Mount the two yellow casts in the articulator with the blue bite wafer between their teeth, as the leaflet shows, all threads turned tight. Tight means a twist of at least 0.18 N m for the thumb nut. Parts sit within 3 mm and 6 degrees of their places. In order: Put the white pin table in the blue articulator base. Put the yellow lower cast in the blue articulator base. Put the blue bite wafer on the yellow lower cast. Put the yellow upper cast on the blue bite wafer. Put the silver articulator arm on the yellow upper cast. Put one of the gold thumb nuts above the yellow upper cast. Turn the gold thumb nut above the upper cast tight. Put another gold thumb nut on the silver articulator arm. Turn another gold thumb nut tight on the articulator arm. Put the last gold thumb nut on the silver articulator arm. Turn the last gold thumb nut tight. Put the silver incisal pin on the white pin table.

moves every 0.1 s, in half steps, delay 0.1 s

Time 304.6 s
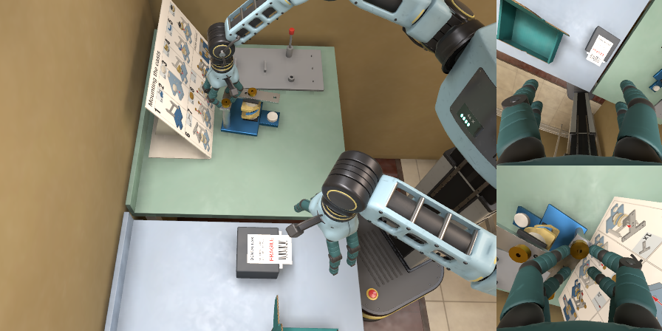C561 R486748441500600500408500460023t519481631i519520631m481519631r481481631e547645445 L538688317500600500456500590111t519566631i519434631m481434631r481566631e607643284

R508496500500522500500t500499500i500501500m500496500r500505500
R506498500500514500500
Rt500503499i500494498m500497499r500503499
R502498499t500508497i500488496m500492497r500508496
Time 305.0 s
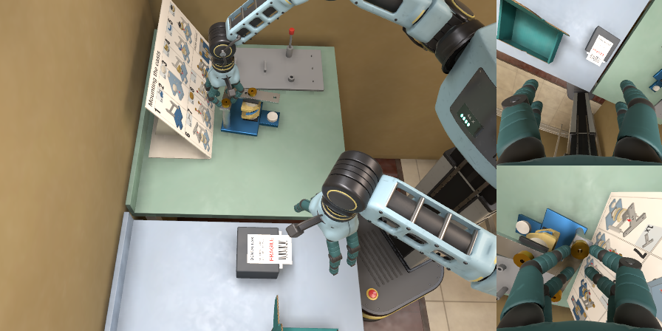C561 R487748441500600500405500470024t518481631i519521631m481516631r481485631e547645444 L539688317500600500456500590111t519566631i519434631m481434631r481566631e607643284

Rt500512496i500482494m500487494r500513494
Ri500483494
Ri500483494m500492497r500508497
hold
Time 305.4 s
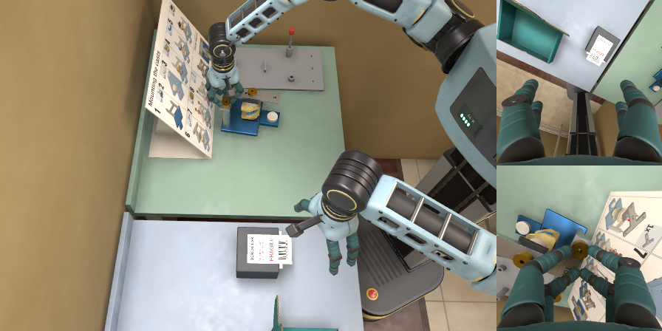C561 R486748441500600500405500470019t518483630i519519631m481507627r481494627e547645444 L539688317500600500456500590111t519566631i519434631m481434631r481566631e607643284

hold
R504496499500498500500t500505498i500492497m500498499r500502499
R502496499500496500500t500501500i500501500m500500499r500500499
R502496499500490500500t500498500i500502500m500502500r500498500
R501496498500484500500t500496500i500504500m500504500r500496500e500510506
R501498498500480500500t500495500i500504500m500505500r500495500
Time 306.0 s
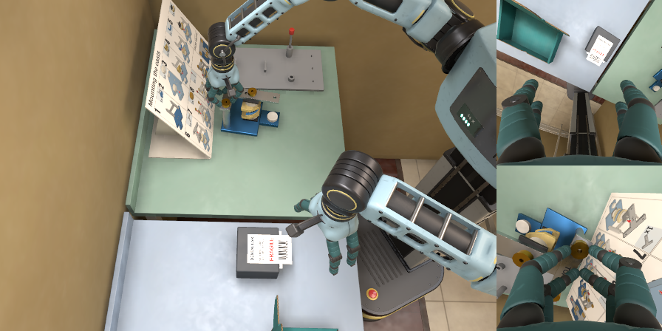C561 R486748441500600500406500466023t519481631i519521631m481508627r481493627e547645444 L539688317500600500456500590111t519566631i519434631m481434631r481566631e607643284

R501498498500480500500
Rt500498500i500501500m500508502r500491502
Rm500509503r500490503
Rm500509503r500490503
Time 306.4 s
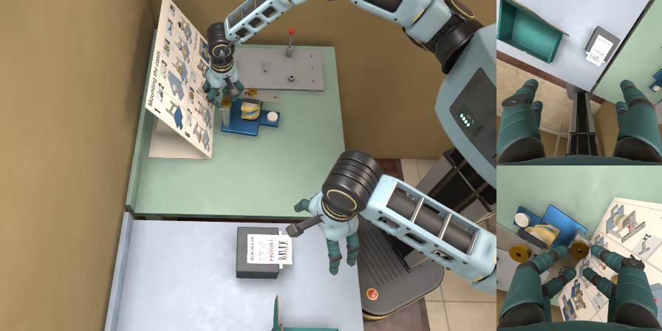C561 R486748441500600500410500457030t519477631i519524631m481516628r481484628e547646445 L538688317500600500456500590111t519566631i519434631m481434631r481566631e607643284

Rt500499500m500507502r500493502
hold
Rm500503501r500497501
hold
Rt500505501i500496501m500497501r500503501
R504498501502502501500t500509500i500496500
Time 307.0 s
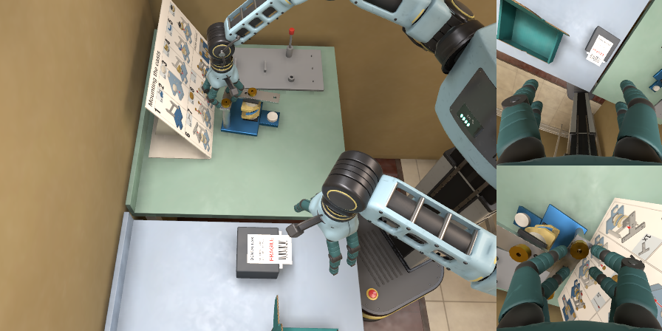C561 R486748441500600500410500457031t519476631i519524631m481523631r481477631e547646445 L539688317500600500456500590111t519566631i519434631m481434631r481566631e607643284

R504498501502506501500t500504500i500495500m500496500r500504500
R506498500500516500500t500505500i500494500m500495500r500505500
R506498500500524500500t500499500i500499500m500495500r500505500
R506498500500520500500t500504499i500496499m500496499r500504499
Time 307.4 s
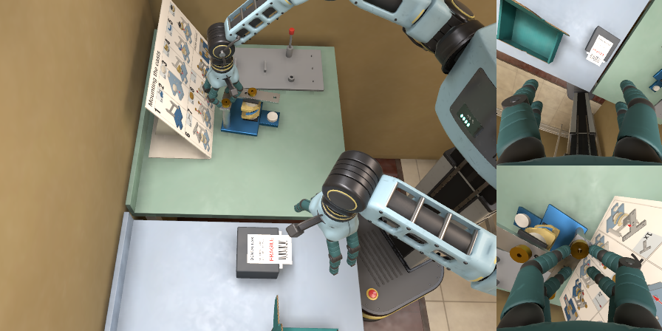C561 R486748441500600500407500462022t518481631i519520632m481518631r481482631e547645445 L539688317500600500456500590111t519566631i519434631m481434631r481566631e607643284

Rt500508497i500490496m500491497r500508497
Rt500512496i500484494m500487494r500513494
Rt500511496i500484494
Rt500512496i500483494m500491496r500510496
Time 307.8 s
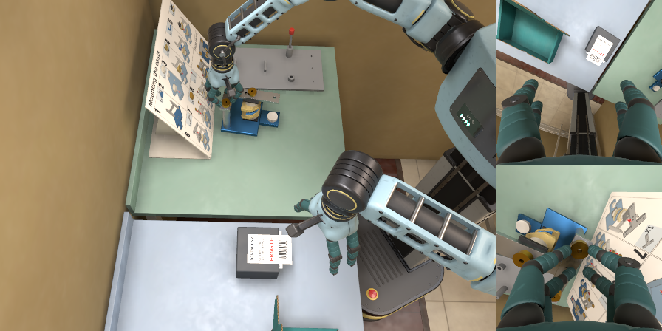C561 R486748441500600500405500468020t518483631i519519631m481508628r481491628e547645444 L539688317500600500456500590111t519566631i519434631m481434631r481566631e607643284

Rr500505498
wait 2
Rt500506498i500491497m500498499r500502499
R502496499500496500500t500499500i500499500m500501500r500501500
R502496499500490500500t500498500i500502500m500502500r500498500
R501498498500484500500t500496500i500504500m500504500r500496500
